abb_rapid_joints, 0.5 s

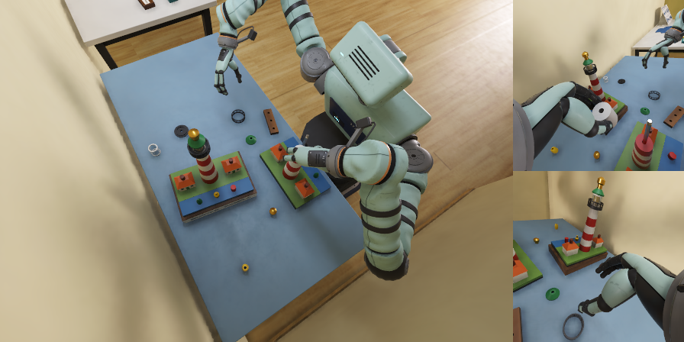R joints 85 127 -51 122 156 -59 25, 458 -299 202, -13 42 -90, 96 30 0, 59, tips 13 3 105, 18 75 105, 4 75 105. L joints 102 56 -17 113 137 -117 103, 462 65 313, -24 -42 -87, -87 49 0, 26, tips 13 -21 104, 19 -59 105, 3 -58 105. Torso joints 75. Base. Camera 712 222 819, -24 -31 -92, -85 52 5
T_ROB_R: MoveAbsJ [85.1,126.5,-50.7,122.2,155.9,-59.5,24.7], vmax, fine, tool0;
T_ROB_R: g_MoveTo 59.2;
T_ROB_R: Set_thumb [12.5,3.4,104.6];
T_ROB_R: Set_index [18.0,75.3,105.5];
T_ROB_R: Set_middle [3.7,75.2,105.3];
T_ROB_L: MoveAbsJ [102.0,55.6,-16.9,113.1,137.2,-117.4,103.2], vmax, fine, tool0;
T_ROB_L: g_MoveTo 25.5;
T_ROB_L: Set_thumb [12.7,-20.6,104.2];
T_ROB_L: Set_index [18.6,-59.2,105.3];
T_ROB_L: Set_middle [2.8,-58.4,105.4];
Set_torso [74.9];
Set_base [0.0,0.0,0.0];

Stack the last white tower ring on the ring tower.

T_ROB_R: MoveAbsJ [85.1,126.5,-50.6,122.2,155.9,-59.6,24.7], vmax, fine, tool0;
T_ROB_R: g_MoveTo 59.1;
T_ROB_R: Set_thumb [13.2,3.0,104.5];
T_ROB_R: Set_index [17.2,75.3,105.4];
T_ROB_R: Set_middle [3.7,75.1,105.3];
T_ROB_L: MoveAbsJ [104.5,53.9,-17.0,116.2,142.4,-114.2,101.9], vmax, fine, tool0;
T_ROB_L: g_MoveTo 10.8;
T_ROB_L: Set_thumb [15.8,-47.9,94.3];
T_ROB_L: Set_index [17.1,-40.1,99.3];
T_ROB_L: Set_middle [3.5,-48.9,102.1];
